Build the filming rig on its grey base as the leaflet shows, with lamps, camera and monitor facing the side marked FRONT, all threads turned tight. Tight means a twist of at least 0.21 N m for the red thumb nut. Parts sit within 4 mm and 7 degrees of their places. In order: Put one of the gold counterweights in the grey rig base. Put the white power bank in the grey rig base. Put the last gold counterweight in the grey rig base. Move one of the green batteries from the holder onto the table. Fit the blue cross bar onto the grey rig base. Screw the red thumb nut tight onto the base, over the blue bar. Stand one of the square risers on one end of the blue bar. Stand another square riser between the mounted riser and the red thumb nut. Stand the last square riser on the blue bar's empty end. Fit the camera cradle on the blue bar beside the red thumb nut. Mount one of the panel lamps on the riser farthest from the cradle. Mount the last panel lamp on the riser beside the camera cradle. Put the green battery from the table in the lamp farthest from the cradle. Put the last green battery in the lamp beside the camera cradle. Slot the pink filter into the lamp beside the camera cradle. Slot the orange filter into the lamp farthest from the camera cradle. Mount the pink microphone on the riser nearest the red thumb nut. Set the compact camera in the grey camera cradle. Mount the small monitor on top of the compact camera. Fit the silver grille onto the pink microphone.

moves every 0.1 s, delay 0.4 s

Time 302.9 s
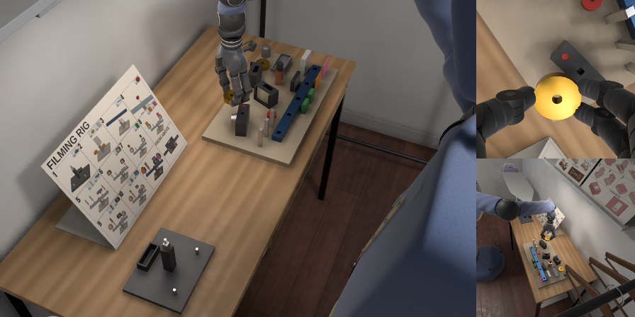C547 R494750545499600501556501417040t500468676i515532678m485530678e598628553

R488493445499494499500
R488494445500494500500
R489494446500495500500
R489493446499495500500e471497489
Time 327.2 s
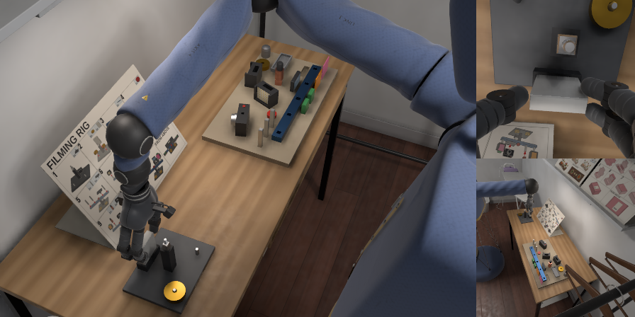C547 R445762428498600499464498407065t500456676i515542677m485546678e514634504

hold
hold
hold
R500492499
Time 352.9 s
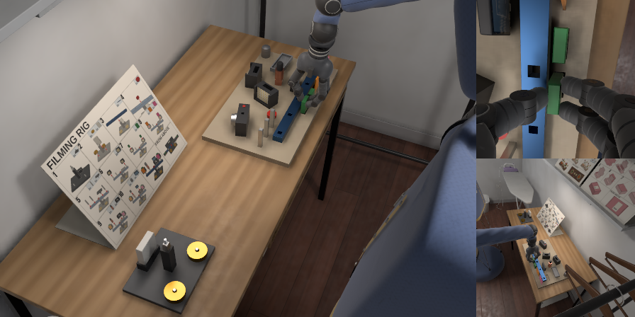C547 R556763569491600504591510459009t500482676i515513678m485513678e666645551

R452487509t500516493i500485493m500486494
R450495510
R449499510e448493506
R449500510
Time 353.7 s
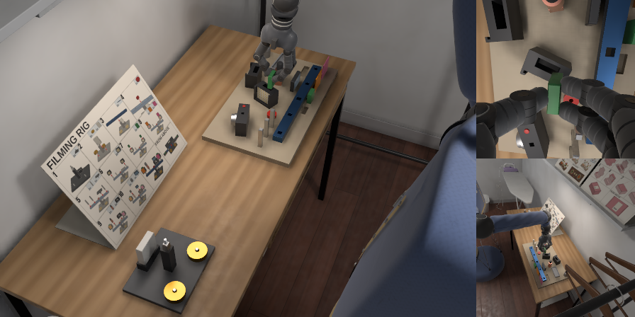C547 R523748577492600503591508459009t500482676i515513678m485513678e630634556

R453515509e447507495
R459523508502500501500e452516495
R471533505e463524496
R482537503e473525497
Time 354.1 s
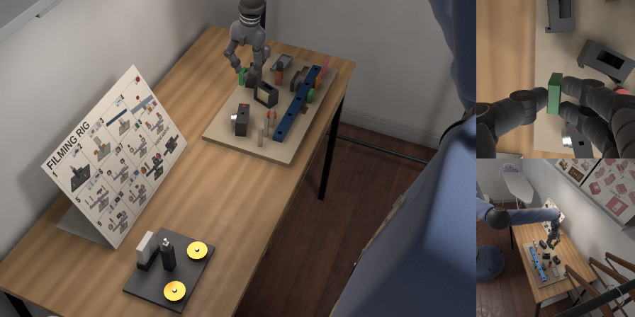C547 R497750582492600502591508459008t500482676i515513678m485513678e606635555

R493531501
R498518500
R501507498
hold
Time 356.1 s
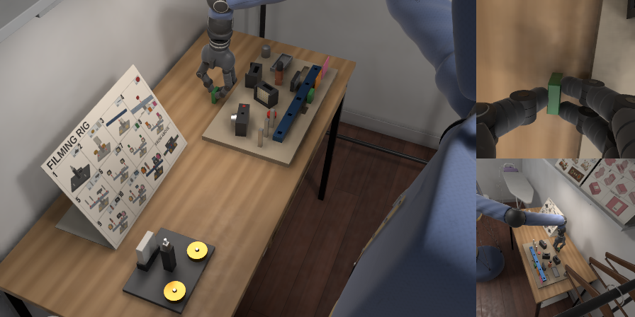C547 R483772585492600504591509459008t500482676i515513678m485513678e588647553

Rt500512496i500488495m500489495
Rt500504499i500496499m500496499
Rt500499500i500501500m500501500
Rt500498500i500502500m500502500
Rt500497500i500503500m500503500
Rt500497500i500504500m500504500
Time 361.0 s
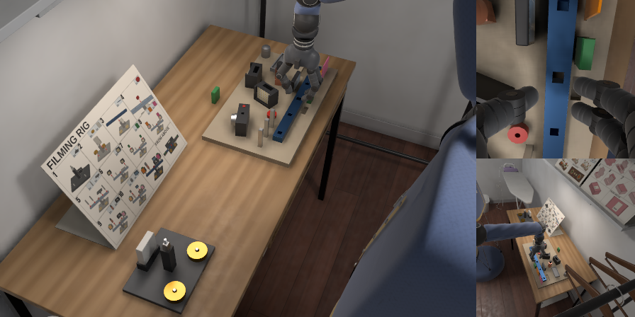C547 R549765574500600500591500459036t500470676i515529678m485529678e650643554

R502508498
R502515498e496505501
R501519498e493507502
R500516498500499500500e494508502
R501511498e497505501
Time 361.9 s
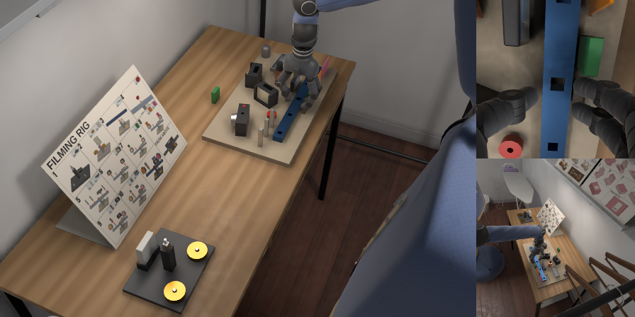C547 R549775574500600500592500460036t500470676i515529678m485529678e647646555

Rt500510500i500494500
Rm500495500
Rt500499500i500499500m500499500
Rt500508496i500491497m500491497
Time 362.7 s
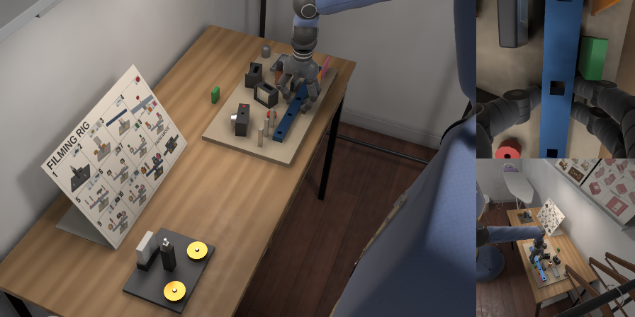C547 R550776574500600500591500460029t500474677i515525679m485525678e648646555

hold
hold
R500497498
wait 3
R500489499
R500480498
R497467494
R494456488
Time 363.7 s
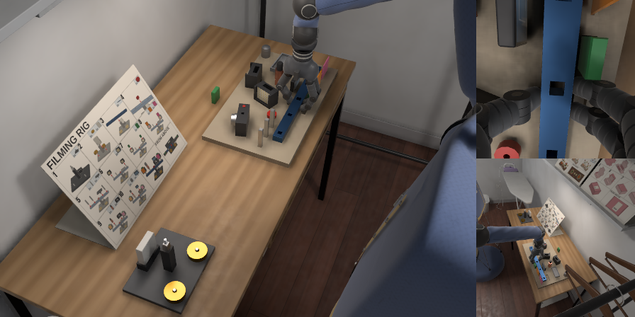C547 R550776574500600500591500460026t500476676i515524678m485524678e647646555

R487455477e495484499
R481462466e487483500
R475474459e478487502
R473484455
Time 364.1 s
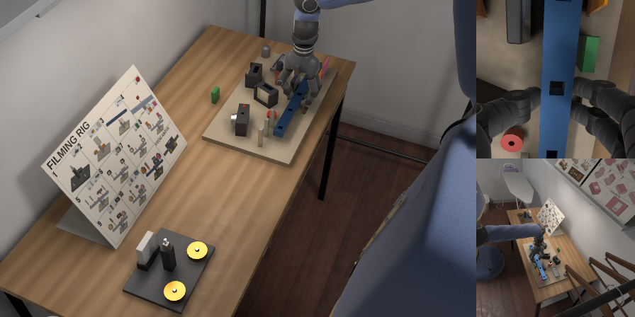C547 R549766572499600500591500460026t500476676i515524678m485524678e650642554

R472490453
R473492452
R473492452e465490501
R473493451499499500500e460479498
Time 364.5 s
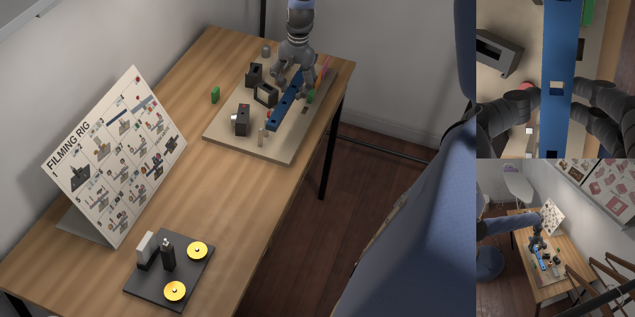C547 R538752555500600500591500460026t500476676i515524678m485524678e642636555

R472493451e459480497
R472493452e460488497
R473493453500499500500e460493497
R473493453e459495496
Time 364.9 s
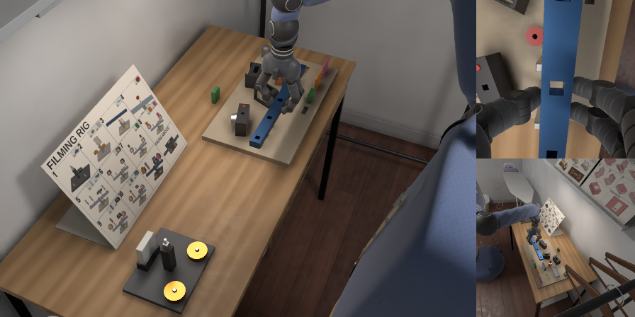C547 R528750537500600500592500460026t500476676i515524678m485524678e626630555

R473493452e458496494
R473493452e457496492
R473493452e457496491
R472492452e454497488
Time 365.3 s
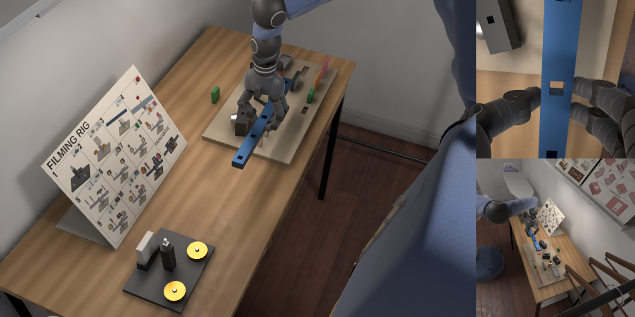C547 R515748516500600500592500461026t500476676i515524678m485524678e607625553

R472493452500499500500e455496487
R472493453e456496485
R473494453e456497483
R473493453e456499481
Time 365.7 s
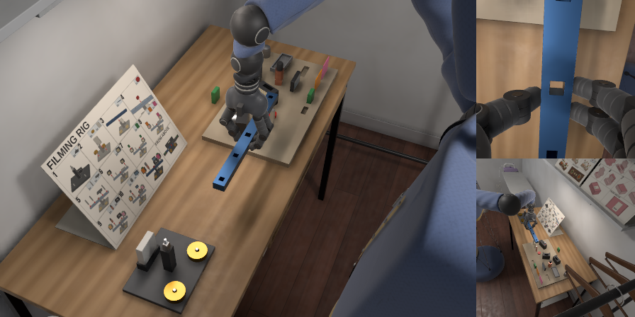C547 R503745495500600500592500461026t500476676i515524678m485524678e585622548

R473493452500499500500e455495477
R473493452e455480469
R473493452e457479467
R473493453e461491471
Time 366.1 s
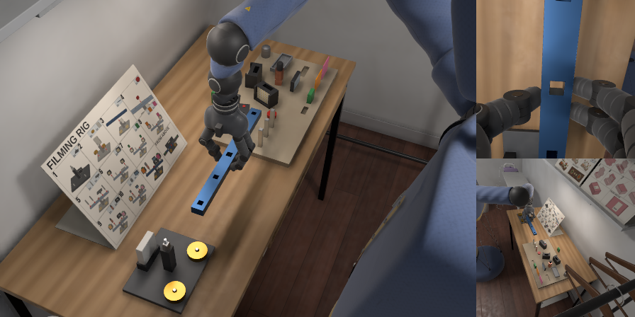C547 R489743472500600500592500462026t500476676i515524678m485524678e564620540

R473494453e462499472
R472494453499499501500e462500469
R472494453e464500468
R473495453e464503466
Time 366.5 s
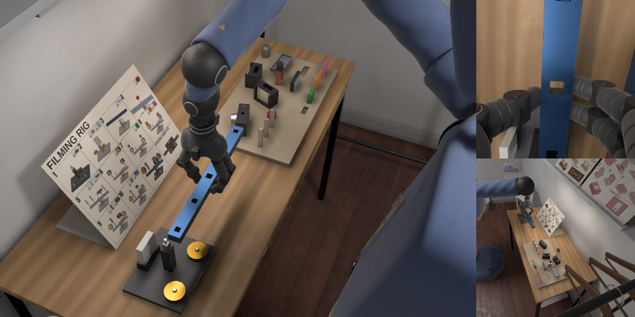C547 R478741454501600501593500462026t500476676i515524678m485524678e543613525

R475499454e465506465
R477504459e470508470
R484509473
R492510486
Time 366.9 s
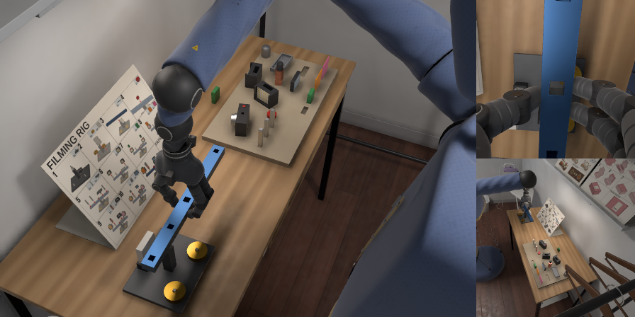C547 R466739434500600500593500463026t500476676i515524678m485524678e526613510

R498506495
hold
hold
hold
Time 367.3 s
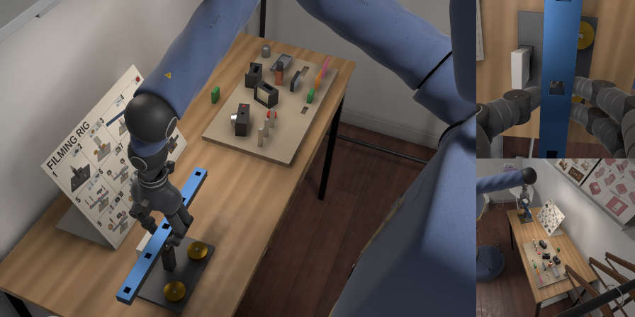C547 R457743419500600500593500463026t500476676i515524678m485524678e516617500

R500498498501500500500
hold
R500498498501500499500
R500499498501500498500
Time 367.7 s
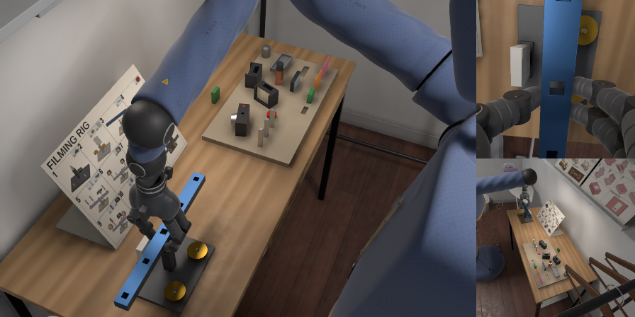C547 R457744419500600499593500463026t500476676i515524678m485524678e516617500

R499500498501500498500
R499502499
R500503499
R501504499
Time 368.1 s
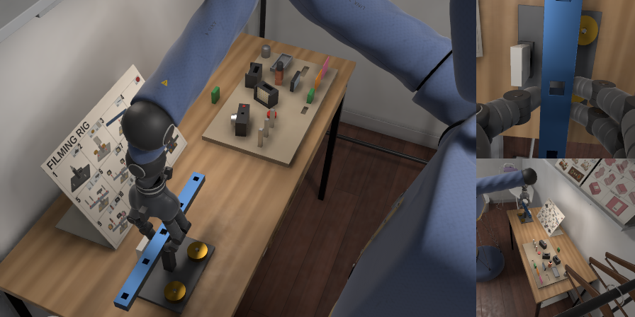C547 R457744418501600501593499463026t500476676i515524678m485524678e515617499

R501504499
R500504499
R500503498
R500503498
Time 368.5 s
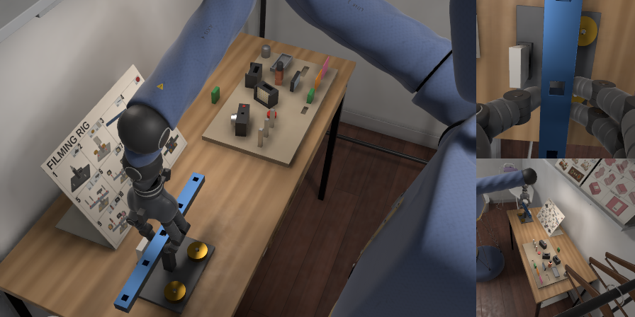C547 R457745418502600501593498463026t500476676i515524678m485524678e514618498

R501504498
R501504498
R500503499
R500503499
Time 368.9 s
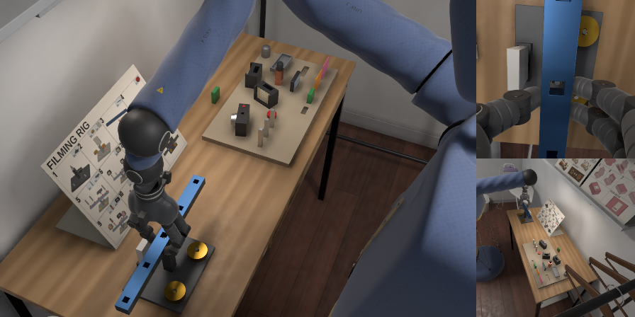C547 R457748418502600501593498463026t500476676i515524678m485524678e514620498

R500503498
R500503498
R500504498
R500504498
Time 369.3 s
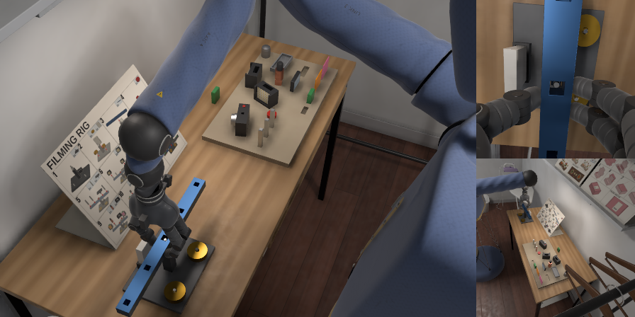C547 R457750418502600501593498463026t500476676i515524678m485524678e513622498

R500504498
R500504498
R500504498
R500504498
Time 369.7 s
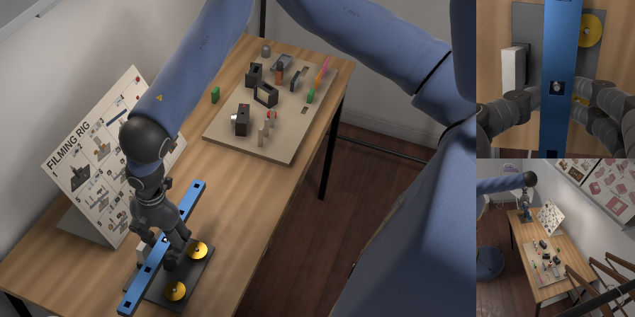C547 R457753418502600501593498463026t500476676i515524678m485524678e513623498

R500503498
R500498499
R500498498
hold
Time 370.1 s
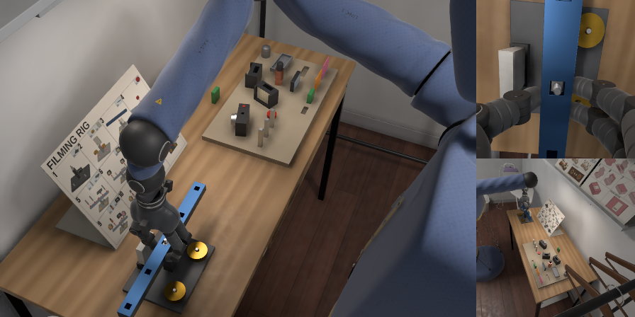C547 R457755418502600501593499463026t500476676i515524678m485524678e512625498

hold
hold
hold
Rt500523490m500482494
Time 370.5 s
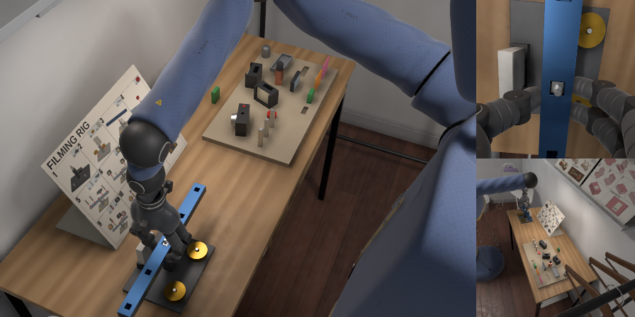C547 R457755418502600501593499463026t500476676i515524678m485524678e512625498

R500499498t500511496i500490497m500491498
Rt500499500i500500501m500500501
Rt500498500i500502500m500501500
Rt500498500i500503500m500503500
Rt500497500i500504499m500504499
Rt500495500i500505499m500505499
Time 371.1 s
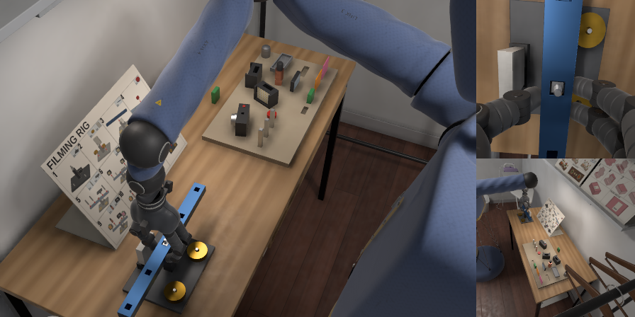C547 R457755418502600501593499463027t500475676i515525678m485525678e512625498

Ri500504500m500504500
R501499499i500502500
hold
hold
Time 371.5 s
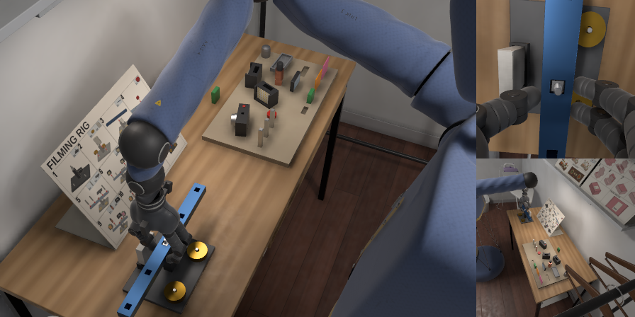C547 R457755418502600501593498463037t500470676i515530678m485529677e512625498

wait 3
R501501499
hold
hold
R500497498
R500491498
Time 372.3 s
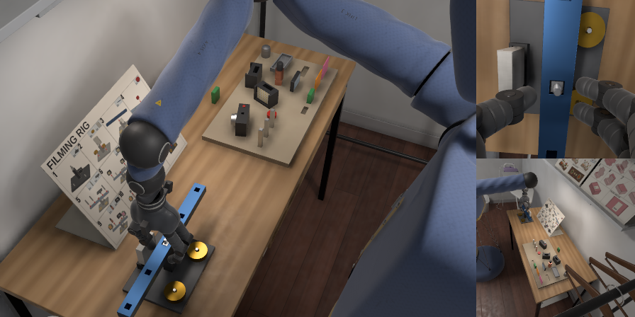C547 R457756418502600501593498463040t500468676i515531678m485531678e512625498

R501483500
R505473509500499500500
R511468520
R517475534500497500500
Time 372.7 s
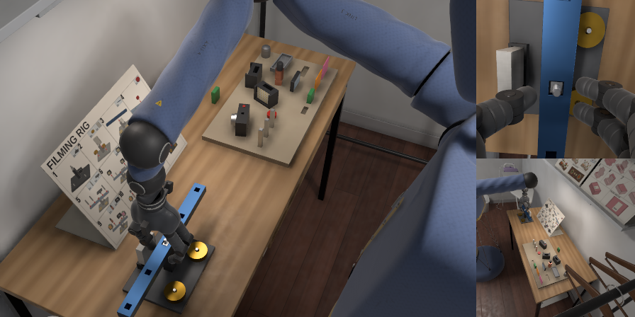C547 R457754418502600501593499463040t500468676i515531678m485531678e512624498

R523488544500496499500e534488533
R525497548500494499500e537494536
R525501547500492500500e538497535
R524503547500491500500e538498532
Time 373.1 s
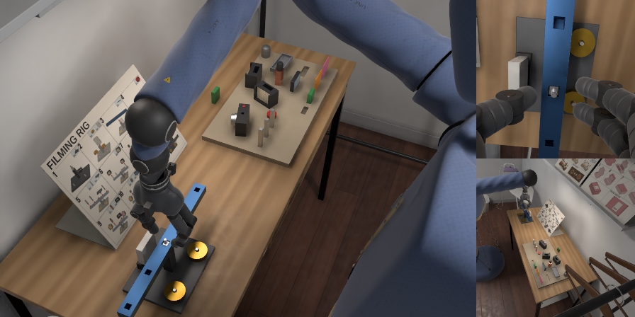C547 R463743430501600501594499466040t500468676i515531678m485531678e521617506

R524502547500491500500
R525502547500491499500
R525502547501491499500
R525503547501491500500e541500525
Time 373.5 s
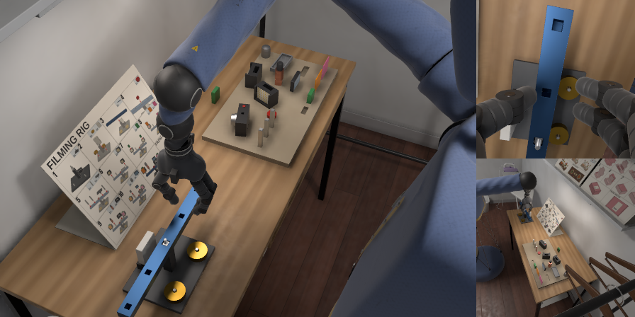C547 R474744452501600501598499478040t500468676i515531678m485531678e538614521

R524503547500490500500e544498524
R524502547500490500500
R524502547500491500500
R525503547501491500500
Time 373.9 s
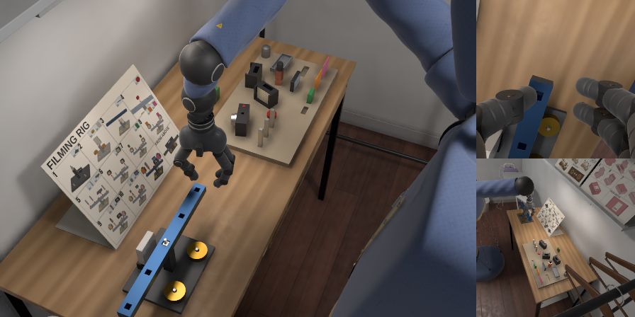C547 R485745474501600501600499492040t500468676i515531678m485531678e557614534

R525503548501490500500e543502516
R524502547500490500500e543502514
R524502547500491500500e543504513
R524502547501491500500e541505511
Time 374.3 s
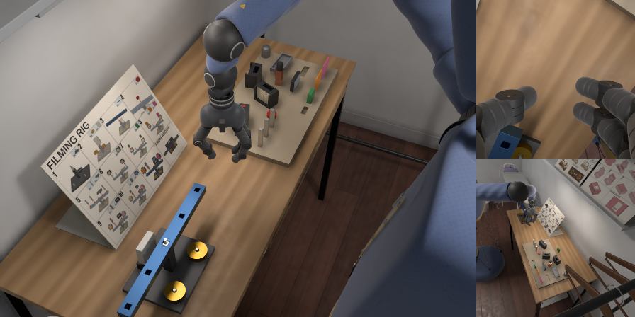C547 R494747493501600500600499505040t500468676i515531678m485531678e577615544

R524502547501491500500e539504509
R524502547501491500500
R524502548501491500500e540516510
R524503547500491500500e540523510
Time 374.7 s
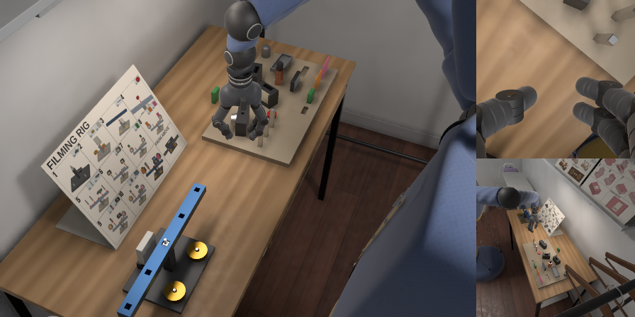C547 R505748515500600500598500520040t500468676i515531678m485531678e597615549

R524504547500491500500e536519507
R524508546501493500500e529513504
R523514544501495500500e523512503
R518523536501496500500
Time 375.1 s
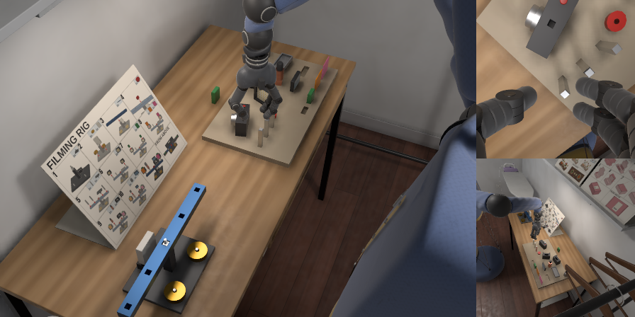C547 R516750536500600499594500534040t500468676i515531678m485531678e615621553

R514531526
R507528514501499500500e503524505
R503519505e503523504
R501509499e503517503
